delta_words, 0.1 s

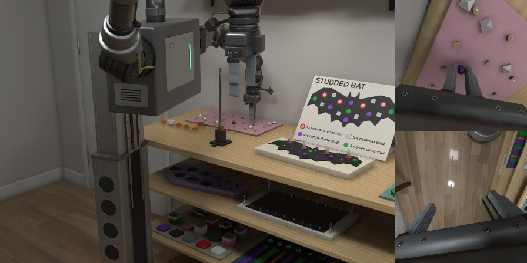R 98 228 1095, 0 100 0, 38 0 92, 110. L 255 643 2323, 0 100 0, -37 0 -93, 17. Base. Camera 679, -1 29 96, 100 2 0

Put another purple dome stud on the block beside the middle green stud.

R left 1 near 1 L right 2 up 36 near 4 close 16 B500500500
